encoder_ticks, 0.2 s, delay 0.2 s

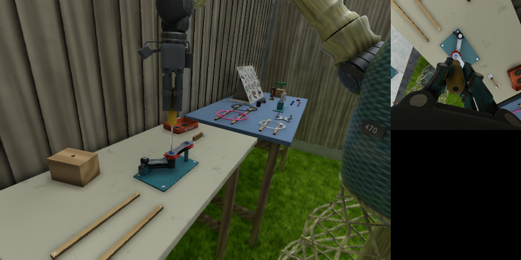R joints 142 26 36 113 -50 -57 49, 662 -117 231, 0 1 -100, 5 -100 -1, 24. Torso joints 593. Camera 609 415 369, -2 -93 -38, -100 0 6
3667,2341,2462,3336,1484,1403,2608,24,593

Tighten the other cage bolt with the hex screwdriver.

3717,2265,2379,3336,1584,1470,2982,0,594
